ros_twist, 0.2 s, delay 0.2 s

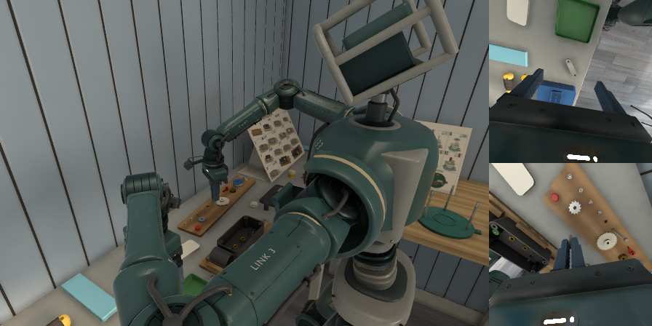R 488 -27 964, 0 0 -100, 88 -48 0, 6. L 327 366 1028, 0 0 -100, -100 -1 0, 99. Base. Camera -48 632 1494, 48 -76 -43, -84 -54 1

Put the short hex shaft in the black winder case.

right_twist: {linear: {x: -0.223, y: 0.132, z: 0.001}, angular: {x: 0.00, y: 0.00, z: 0.00}}
right_gripper: {position: 0.000}
left_twist: {linear: {x: 0.000, y: 0.000, z: 0.000}, angular: {x: 0.00, y: 0.00, z: 0.00}}
left_gripper: {position: 0.099}
cmd_vel: {linear: {x: 0.000, y: 0.000}, angular: {z: 0.00}}
